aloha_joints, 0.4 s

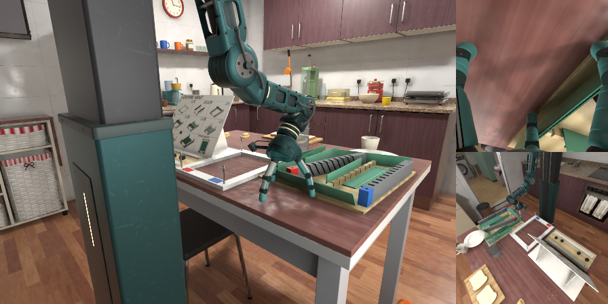R joints 6 7 67 -3 -114 -5, 322 -30 19, -1 0 -100, 100 -3 -1, 148, tips 0 -84 153, 76 44 151, -71 41 153. Torso joints 835. Base. Camera -253 -448 322, 64 73 -26, 75 -66 -2
[0.101, 0.122, 1.165, -0.051, -1.994, -0.080, 1.00, 0.000, -0.084, 0.153, 0.076, 0.044, 0.151, -0.071, 0.041, 0.153, 0.835, 0.000, 0.000, 0.000]

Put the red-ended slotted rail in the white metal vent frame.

[0.096, 0.129, 1.157, -0.054, -1.988, -0.088, 1.00, 0.000, -0.084, 0.153, 0.068, 0.039, 0.155, -0.078, 0.045, 0.150, 0.835, 0.000, 0.000, -0.001]
